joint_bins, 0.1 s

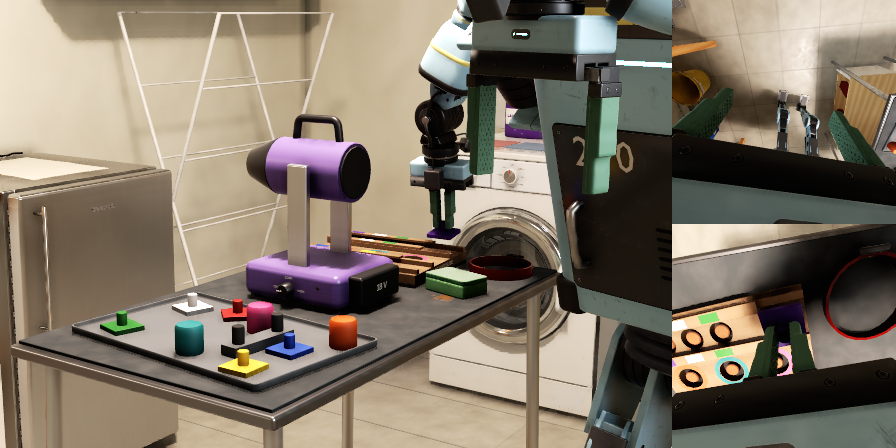R joints 62 138 -133 98 -48 24 80, -206 -661 87, -13 -5 -99, -38 92 0, 15. L joints 109 33 -67 83 -90 115 -130, 526 215 359, 0 0 -100, 0 -100 0, 110. Torso joints 484. Base. Camera 1165 781 483, -60 -78 -20, -79 61 0

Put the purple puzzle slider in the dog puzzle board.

128 128 128 128 128 128 128 21 128 128 128 127 128 128 128 255 128 128 128 128
